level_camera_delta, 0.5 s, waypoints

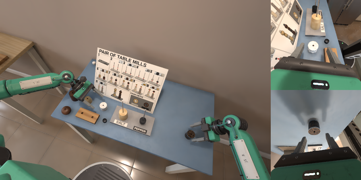R 345 735 205, -50 86 4, -8 0 -100, 66. L -195 726 383, 71 60 -37, -46 0 -89, 78. Base. Camera 806, 4 84 54, 100 -4 0

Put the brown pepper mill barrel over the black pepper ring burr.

R500500500 L336484566508513514500 B500500500
